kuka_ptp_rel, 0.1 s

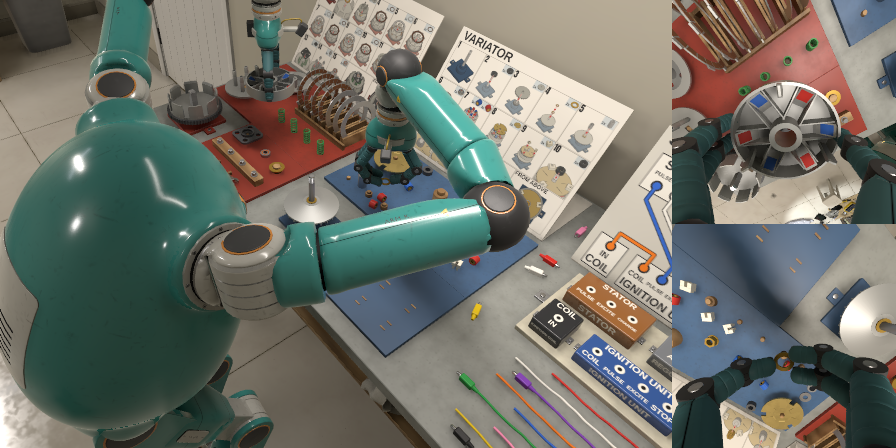R joints 114 57 -63 110 -77 100 127, 444 -94 979, 1 -1 -100, -70 72 -1, 12, tips 0 -16 130, 12 12 130, -12 13 130. L joints 116 91 -65 117 -67 101 -67, 418 277 1028, 0 0 -100, -55 -83 0, 101, tips 0 61 145, 12 -56 146, -12 -56 147. Torso joints 397. Base. Camera -118 -645 1644, 44 55 -71, 80 -60 4

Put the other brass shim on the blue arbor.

R: PTP_REL {A1 1.29, A2 -2.65, A3 0.41, A4 1.96, A5 1.11, A6 -0.06, A7 1.86}
R: GRIP(0.0)
L: PTP_REL {A1 0.00, A2 0.03, A3 0.01, A4 0.05, A5 0.01, A6 -0.01, A7 0.02}
L: GRIP(85.7)
